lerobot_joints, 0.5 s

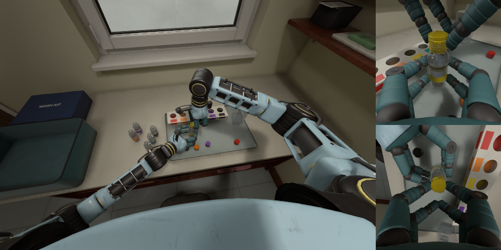R joints 61 32 -66 105 68 -103 57, 441 -99 130, -1 0 -100, 99 15 -1, 17, tips 18 -16 130, 19 17 131, -19 5 127, -19 -5 126. L joints 8 27 -56 108 -4 -16 117, 434 -75 70, 62 -74 -26, -77 -64 1, 25, tips 18 20 130, 19 -21 131, -19 -21 130, -19 21 131. Torso joints 696. Base. Head -8 56. Camera 123 -11 603, 55 -8 -83, -14 -99 0
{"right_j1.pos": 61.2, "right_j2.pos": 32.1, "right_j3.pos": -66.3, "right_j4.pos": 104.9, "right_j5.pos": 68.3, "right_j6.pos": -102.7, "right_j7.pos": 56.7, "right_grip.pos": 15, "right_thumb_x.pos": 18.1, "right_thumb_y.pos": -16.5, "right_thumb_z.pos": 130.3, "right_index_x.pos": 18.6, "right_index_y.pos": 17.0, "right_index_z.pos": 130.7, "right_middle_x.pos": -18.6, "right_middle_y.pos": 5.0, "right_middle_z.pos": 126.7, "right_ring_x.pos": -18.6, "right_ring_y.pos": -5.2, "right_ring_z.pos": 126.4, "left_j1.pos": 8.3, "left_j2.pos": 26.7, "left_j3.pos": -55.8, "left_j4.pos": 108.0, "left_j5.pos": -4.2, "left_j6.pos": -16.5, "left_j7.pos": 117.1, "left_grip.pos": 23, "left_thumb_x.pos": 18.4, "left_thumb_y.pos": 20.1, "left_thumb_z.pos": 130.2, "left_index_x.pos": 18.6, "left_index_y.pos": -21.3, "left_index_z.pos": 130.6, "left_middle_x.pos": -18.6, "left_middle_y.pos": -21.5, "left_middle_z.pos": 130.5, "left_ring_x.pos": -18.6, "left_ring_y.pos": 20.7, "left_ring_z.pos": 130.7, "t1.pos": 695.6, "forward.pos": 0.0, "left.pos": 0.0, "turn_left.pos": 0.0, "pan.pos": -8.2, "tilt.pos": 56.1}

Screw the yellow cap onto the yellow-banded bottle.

{"right_j1.pos": 60.0, "right_j2.pos": 31.5, "right_j3.pos": -66.6, "right_j4.pos": 108.7, "right_j5.pos": 68.0, "right_j6.pos": -103.6, "right_j7.pos": 133.2, "right_grip.pos": 2, "right_thumb_x.pos": 18.3, "right_thumb_y.pos": 5.2, "right_thumb_z.pos": 120.5, "right_index_x.pos": 18.6, "right_index_y.pos": -17.6, "right_index_z.pos": 110.7, "right_middle_x.pos": -18.6, "right_middle_y.pos": -14.8, "right_middle_z.pos": 113.7, "right_ring_x.pos": -18.6, "right_ring_y.pos": 14.5, "right_ring_z.pos": 113.6, "left_j1.pos": 8.2, "left_j2.pos": 26.8, "left_j3.pos": -55.8, "left_j4.pos": 108.2, "left_j5.pos": -4.2, "left_j6.pos": -16.5, "left_j7.pos": 117.1, "left_grip.pos": 10, "left_thumb_x.pos": 18.4, "left_thumb_y.pos": 4.4, "left_thumb_z.pos": 124.4, "left_index_x.pos": 18.6, "left_index_y.pos": 3.8, "left_index_z.pos": 119.4, "left_middle_x.pos": -18.6, "left_middle_y.pos": 3.4, "left_middle_z.pos": 120.5, "left_ring_x.pos": -18.6, "left_ring_y.pos": -4.3, "left_ring_z.pos": 120.6, "t1.pos": 695.1, "forward.pos": -0.2, "left.pos": -0.2, "turn_left.pos": 0.0, "pan.pos": -8.3, "tilt.pos": 56.1}
